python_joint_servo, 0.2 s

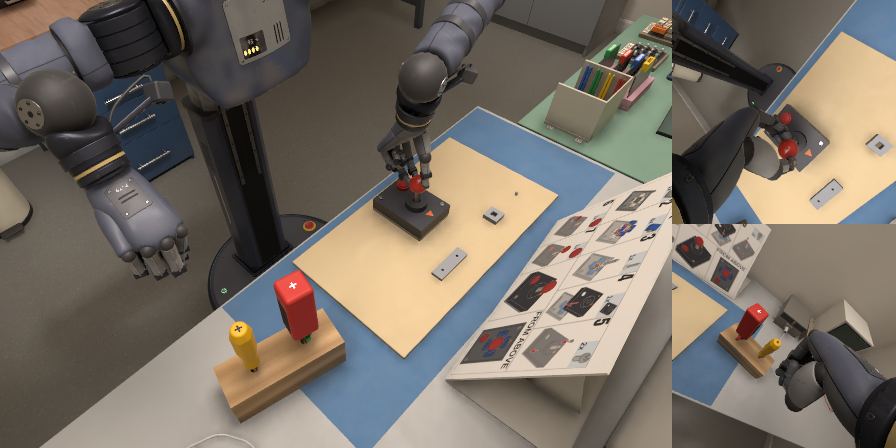R joints 105 95 -87 130 -101 75 -144, 418 -380 1111, 0 0 -100, 100 0 0, 0, tips 21 44 80, 17 47 124, 7 43 74, -10 40 67, -22 39 60. L joints 96 25 -105 105 101 -80 -116, 459 67 962, 46 -11 -88, 86 -20 48, 26, tips 14 -26 124, 23 -66 125, 6 -67 125, -10 -43 56, -22 -42 51. Torso joints 724. Base. Camera 819 -462 1585, -48 42 -77, 70 71 -5
right.servo_j([1.832, 1.657, -1.513, 2.264, -1.758, 1.303, -2.508])
right.gripper.move(0.000)
right.move_thumb(0.021, 0.044, 0.080)
right.move_index(0.017, 0.047, 0.124)
right.move_middle(0.007, 0.043, 0.074)
right.move_ring(-0.010, 0.040, 0.067)
right.move_little(-0.022, 0.039, 0.060)
left.servo_j([1.681, 0.429, -1.830, 1.824, 1.754, -1.402, -2.019])
left.gripper.move(0.026)
left.move_thumb(0.014, -0.026, 0.124)
left.move_index(0.023, -0.066, 0.125)
left.move_middle(0.006, -0.067, 0.125)
left.move_ring(-0.010, -0.043, 0.056)
left.move_little(-0.022, -0.042, 0.051)
torso.move(0.724)
base.move(0.000, 0.000, 0.000)

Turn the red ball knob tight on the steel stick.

right.servo_j([1.831, 1.656, -1.513, 2.264, -1.759, 1.302, -2.508])
right.gripper.move(0.001)
right.move_index(0.017, 0.048, 0.125)
right.move_little(-0.022, 0.038, 0.061)
left.servo_j([1.684, 0.442, -1.839, 1.842, 1.711, -1.458, -2.488])
left.gripper.move(0.011)
left.move_thumb(0.014, -0.040, 0.121)
left.move_index(0.023, -0.061, 0.123)
left.move_middle(0.006, -0.059, 0.122)
left.move_little(-0.021, -0.041, 0.051)
